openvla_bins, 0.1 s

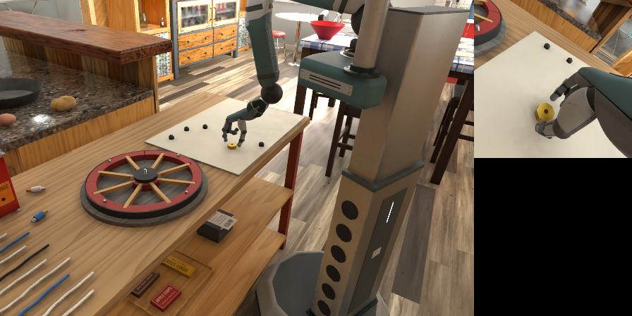R -16 -64 1293, -17 93 33, -81 -32 49, 29, tips 15 16 124, 16 78 125, 6 44 74. Base. Camera 617, 5 -87 -49

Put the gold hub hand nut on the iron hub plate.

128 130 129 128 128 128 78 128 128 128 128 128 128 128 128 128 128 128 128
